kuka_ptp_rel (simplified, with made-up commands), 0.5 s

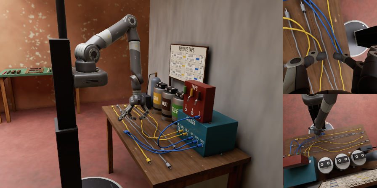R joints -26 56 -24 135 -71 -8 -75, 366 -68 134, -6 -24 -97, -94 33 -2, 18, tips 0 -22 158, 30 123 159, 0 19 160, -30 125 157. Torso joints 959. Base. Camera -150 -1258 696, 40 87 -28, 91 -41 2

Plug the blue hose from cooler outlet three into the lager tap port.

PTP_REL {A1 1.56, A2 3.82, A3 -3.09, A4 1.41, A5 5.22, A6 -21.98, A7 -15.40}
